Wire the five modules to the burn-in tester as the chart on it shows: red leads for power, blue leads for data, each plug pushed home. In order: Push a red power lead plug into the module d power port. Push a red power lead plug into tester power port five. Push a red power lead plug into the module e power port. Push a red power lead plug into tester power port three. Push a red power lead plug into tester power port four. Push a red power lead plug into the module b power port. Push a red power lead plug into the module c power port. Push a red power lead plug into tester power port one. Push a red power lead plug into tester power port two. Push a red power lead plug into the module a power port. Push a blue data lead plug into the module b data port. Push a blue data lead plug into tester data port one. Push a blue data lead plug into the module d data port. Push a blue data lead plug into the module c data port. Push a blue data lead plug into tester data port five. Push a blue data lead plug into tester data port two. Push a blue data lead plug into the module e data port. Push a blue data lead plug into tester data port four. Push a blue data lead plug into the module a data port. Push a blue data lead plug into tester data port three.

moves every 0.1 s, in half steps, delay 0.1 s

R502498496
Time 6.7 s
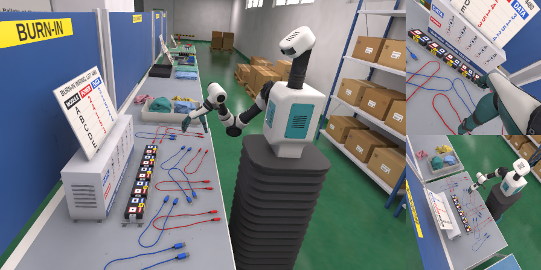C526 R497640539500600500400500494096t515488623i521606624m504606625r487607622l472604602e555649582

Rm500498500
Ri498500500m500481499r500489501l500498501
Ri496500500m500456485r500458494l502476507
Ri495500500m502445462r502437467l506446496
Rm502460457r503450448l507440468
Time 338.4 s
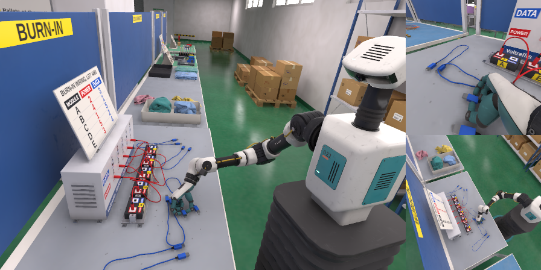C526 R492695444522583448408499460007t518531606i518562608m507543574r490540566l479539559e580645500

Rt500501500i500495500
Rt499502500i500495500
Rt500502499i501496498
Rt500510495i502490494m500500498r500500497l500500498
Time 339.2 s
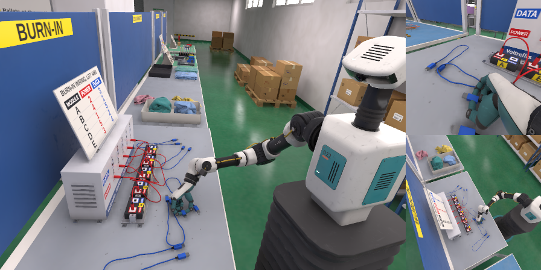C526 R491695444522583448409499460003t518533606i518558608m507543571r490540563l479539556e580645499

Rt501518490m500500497r500500497l500500498
R505502498m500500497l500500498
R505494498m500500497r500501497l500500498
R504480497
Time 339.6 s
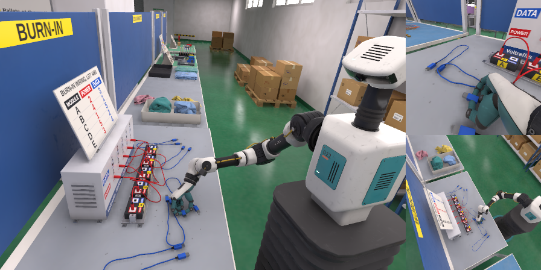C526 R492695444522582448408499460003t518533607i519558609m507543566r490540560l479540554e580644500

R501462498t501516491i503484490m500500497r500501497l500501498
R498446499502498501500t500512494i502488493
R497436501503496504500t500508496i501491495m500501498r500501498l500501498
R490432506508488511500l500501499
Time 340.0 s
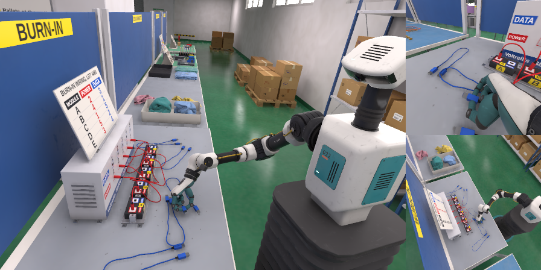C526 R491688445522583448409499459003t518533607i518558609m507543564r490541557l479541552e579641503

R478430515515478522500m500502499r500501499
R467430523521468532500r500501499
R461430526523464538500
R459434530525462541500
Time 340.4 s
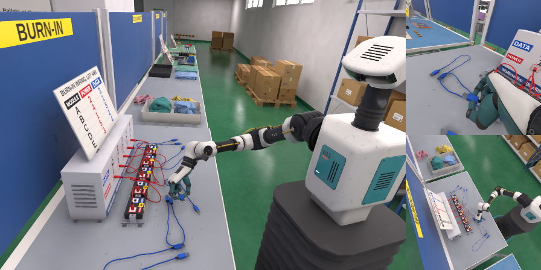C526 R487675449516591461417490445004t518533607i518558609m507545562r490542556l478542551e574632510

R458436532525462541500
R457440533525464541500
R454442534524464543500
R451446535523466545500t501509495i502490494
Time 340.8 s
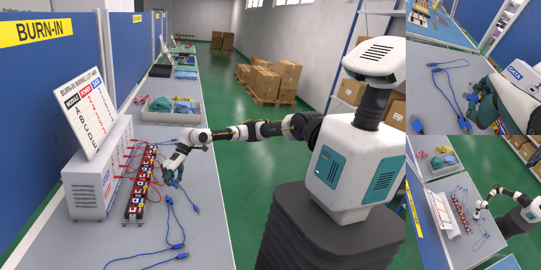C526 R477664456496598479438481424004t518533607i518558609m507545562r490543556l478542551e568623513

R449450536523466545500t501508496
R446456537524466547500t501510495i503489493
R445462538524468547500t500508496i502491495
R443468537522470548500
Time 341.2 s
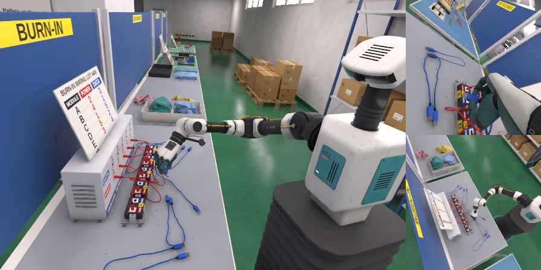C526 R465655464470595490465479409004t519533607i520558609m507545562r490543556l478542551e563619513

R440472538521472550500
R436482538521472553500
R436494538521476553500
R435508535521478553500
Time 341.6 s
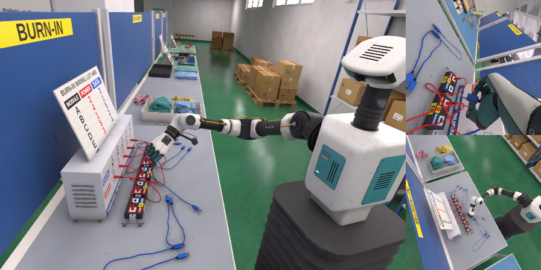C526 R452650472441581494489484402004t518533607i519558609m507545562r490543556l478542551e559620511

R434524533520482554500
R440542526518488551500
R451558519515492543500t501509496i502490494
R467566510511496529500t501511495i502488493
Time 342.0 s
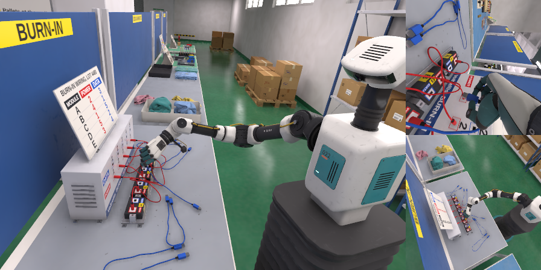C526 R438656478418557494504495400004t518533607i519558609m507545562r490543556l478542551e555626504

R484570505507498515500t501510495i501489493
R498566499t501511495i501488493
R504556497t501508496i502491494
R504540497
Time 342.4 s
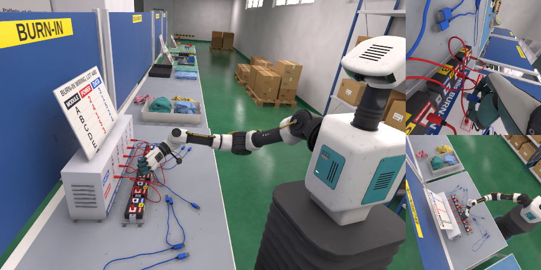C526 R435670479413549495505500400004t519533607i519558609m507545562r490543556l478542551e552633496

R503524499
R503512499
R504504497
hold
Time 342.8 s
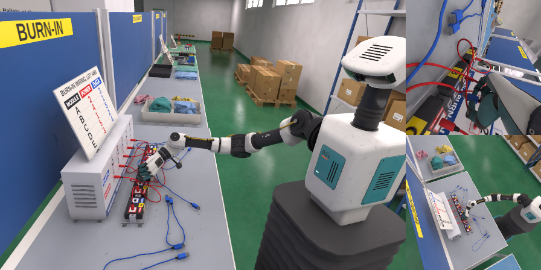C526 R435675479413549495505500400004t519533607i519558608m507545562r490543556l478542551e551634494

hold
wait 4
R504494500
hold
hold
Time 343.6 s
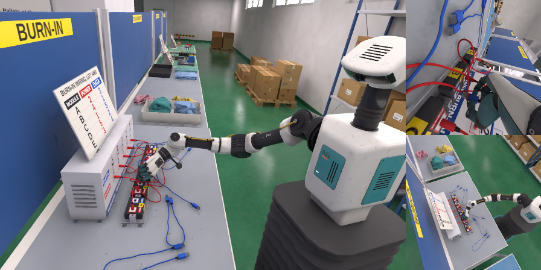C526 R435675480413549495505500400004t519533607i519558608m507545562r490543556l478542551e552634494

hold
R504504497503494504500
R504510497504488505500
R504512497503488504500
R502506496
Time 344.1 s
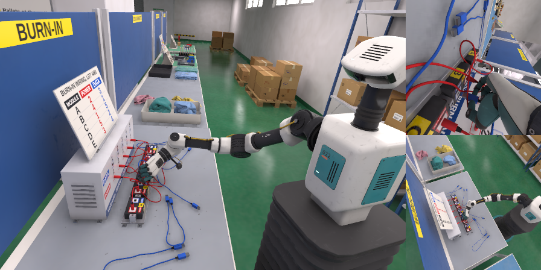C526 R435676479412547492510502401004t519533607i519558608m507545562r490543556l478542551e550633493

R504506497
R504504497
R504504497
R504504497
